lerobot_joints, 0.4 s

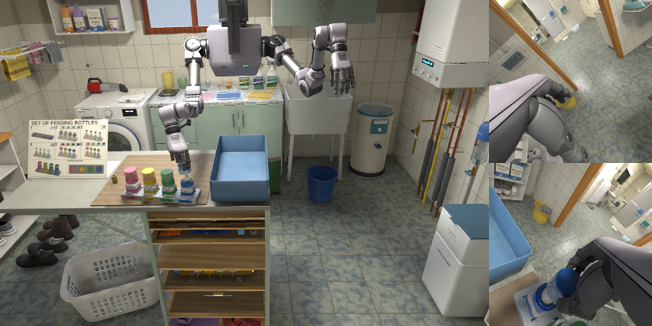R joints 43 -2 67 14 -76 -23, 689 -210 182, -1 0 -100, 91 42 -1, 43, tips 14 18 124, 23 76 125, 5 76 125, -12 43 56, -28 40 51. L joints 57 26 95 27 -114 3, 593 425 471, 0 0 -100, -100 0 0, 96, tips 15 12 123, 26 -105 124, 5 -106 125, -16 -106 122, -40 -102 103. Torso joints 788. Base. Camera 1954 79 851, -88 -2 -47, -1 100 -3
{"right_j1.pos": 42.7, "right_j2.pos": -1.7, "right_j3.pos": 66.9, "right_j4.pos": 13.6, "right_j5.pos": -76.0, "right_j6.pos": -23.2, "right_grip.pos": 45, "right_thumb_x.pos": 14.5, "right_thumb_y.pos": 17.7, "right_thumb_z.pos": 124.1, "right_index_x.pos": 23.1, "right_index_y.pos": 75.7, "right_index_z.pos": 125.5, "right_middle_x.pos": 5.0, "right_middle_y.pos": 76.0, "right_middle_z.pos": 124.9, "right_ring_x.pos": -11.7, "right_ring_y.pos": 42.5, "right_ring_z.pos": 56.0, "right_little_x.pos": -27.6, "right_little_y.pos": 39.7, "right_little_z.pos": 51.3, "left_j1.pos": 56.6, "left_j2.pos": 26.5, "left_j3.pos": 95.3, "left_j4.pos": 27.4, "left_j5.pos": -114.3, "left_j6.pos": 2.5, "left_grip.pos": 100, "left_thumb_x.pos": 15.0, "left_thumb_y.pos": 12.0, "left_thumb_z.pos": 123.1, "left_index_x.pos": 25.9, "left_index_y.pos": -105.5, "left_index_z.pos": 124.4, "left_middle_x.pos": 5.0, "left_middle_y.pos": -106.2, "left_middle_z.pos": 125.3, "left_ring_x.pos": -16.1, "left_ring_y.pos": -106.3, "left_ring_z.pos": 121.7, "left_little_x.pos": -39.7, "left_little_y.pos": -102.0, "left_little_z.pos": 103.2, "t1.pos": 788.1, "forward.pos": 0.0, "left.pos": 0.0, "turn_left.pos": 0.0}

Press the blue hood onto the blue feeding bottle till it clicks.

{"right_j1.pos": 41.2, "right_j2.pos": -1.7, "right_j3.pos": 63.6, "right_j4.pos": 13.6, "right_j5.pos": -71.1, "right_j6.pos": -24.3, "right_grip.pos": 30, "right_thumb_x.pos": 18.7, "right_thumb_y.pos": 52.4, "right_thumb_z.pos": 113.9, "right_index_x.pos": 21.3, "right_index_y.pos": 56.5, "right_index_z.pos": 121.3, "right_middle_x.pos": 5.0, "right_middle_y.pos": 59.8, "right_middle_z.pos": 119.8, "right_ring_x.pos": -11.7, "right_ring_y.pos": 43.3, "right_ring_z.pos": 56.1, "right_little_x.pos": -27.4, "right_little_y.pos": 39.8, "right_little_z.pos": 51.2, "left_j1.pos": 56.6, "left_j2.pos": 26.5, "left_j3.pos": 95.2, "left_j4.pos": 27.4, "left_j5.pos": -114.3, "left_j6.pos": 2.6, "left_grip.pos": 100, "left_thumb_x.pos": 15.0, "left_thumb_y.pos": 11.9, "left_thumb_z.pos": 123.1, "left_index_x.pos": 25.9, "left_index_y.pos": -105.4, "left_index_z.pos": 124.4, "left_middle_x.pos": 5.0, "left_middle_y.pos": -106.2, "left_middle_z.pos": 125.3, "left_ring_x.pos": -16.1, "left_ring_y.pos": -106.3, "left_ring_z.pos": 121.7, "left_little_x.pos": -39.7, "left_little_y.pos": -102.0, "left_little_z.pos": 103.2, "t1.pos": 788.1, "forward.pos": -0.1, "left.pos": 0.1, "turn_left.pos": 0.0}
